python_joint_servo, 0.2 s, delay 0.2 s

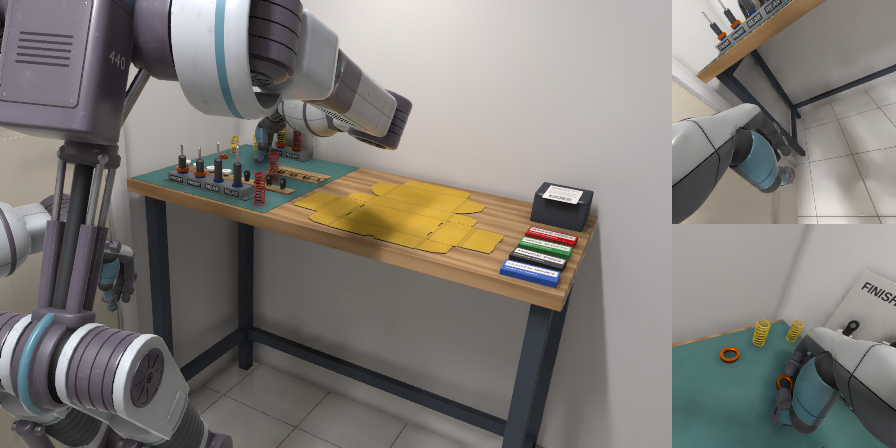R joints 89 21 -76 72 48 -52 47, 902 51 852, -2 19 -98, 98 22 3, 12, tips 25 35 133, 26 79 135, 8 54 87. L joints -22 25 -17 141 -16 -58 36, 274 169 688, 0 0 -100, -100 0 0, 20, tips 22 -38 153, 30 -78 154, 6 -78 154. Torso joints 473. Base. Camera -753 -479 1333, 92 16 -36, 19 -98 6
right.servo_j([1.559, 0.362, -1.323, 1.262, 0.840, -0.903, 0.822])
right.gripper.move(0.012)
right.move_thumb(0.025, 0.035, 0.133)
right.move_index(0.026, 0.079, 0.135)
right.move_middle(0.008, 0.054, 0.087)
left.servo_j([-0.385, 0.441, -0.294, 2.453, -0.285, -1.017, 0.626])
left.gripper.move(0.020)
left.move_thumb(0.022, -0.038, 0.153)
left.move_index(0.030, -0.078, 0.154)
left.move_middle(0.006, -0.078, 0.154)
torso.move(0.473)
base.move(0.000, 0.000, 0.000)

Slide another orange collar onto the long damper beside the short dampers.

right.servo_j([1.571, 0.367, -1.315, 1.279, 0.846, -0.924, 0.823])
right.gripper.move(0.000)
right.move_thumb(0.024, 0.037, 0.132)
right.move_index(0.027, 0.075, 0.134)
right.move_middle(0.008, 0.055, 0.082)
left.move_index(0.030, -0.078, 0.155)
left.move_middle(0.006, -0.079, 0.154)
